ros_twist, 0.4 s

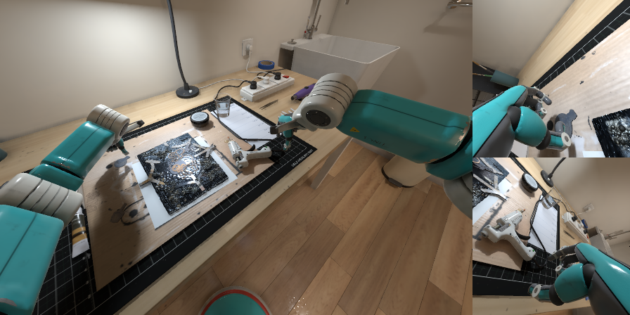R 443 -76 123, 0 -1 -100, 96 26 0, 26, tips 10 6 82, 10 56 83, 4 29 49, -6 27 44, -14 26 39. L 442 395 37, 1 4 -100, -35 -93 -4, 17, tips 10 -12 72, 10 -49 73, 4 -28 49, -6 -26 43, -14 -26 40. Camera 137 9 382, 67 7 -74, 10 -100 0

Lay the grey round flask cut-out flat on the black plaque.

right_twist: {linear: {x: 0.000, y: 0.000, z: 0.000}, angular: {x: 0.00, y: 0.00, z: 0.00}}
right_gripper: {position: 0.026}
right_thumb: {thumb_x: 0.000, thumb_y: 0.000, thumb_z: 0.000}
right_index: {index_x: 0.000, index_y: 0.000, index_z: 0.000}
right_middle: {middle_x: 0.000, middle_y: 0.000, middle_z: 0.000}
right_ring: {ring_x: 0.000, ring_y: 0.000, ring_z: 0.000}
right_little: {little_x: 0.000, little_y: 0.000, little_z: 0.000}
left_twist: {linear: {x: 0.003, y: 0.000, z: -0.045}, angular: {x: 0.00, y: 0.00, z: 0.00}}
left_gripper: {position: 0.015}
left_thumb: {thumb_x: 0.000, thumb_y: -0.004, thumb_z: -0.002}
left_index: {index_x: 0.001, index_y: 0.003, index_z: 0.000}
left_middle: {middle_x: 0.000, middle_y: 0.000, middle_z: 0.000}
left_ring: {ring_x: 0.000, ring_y: 0.000, ring_z: 0.000}
left_little: {little_x: 0.000, little_y: 0.000, little_z: 0.000}
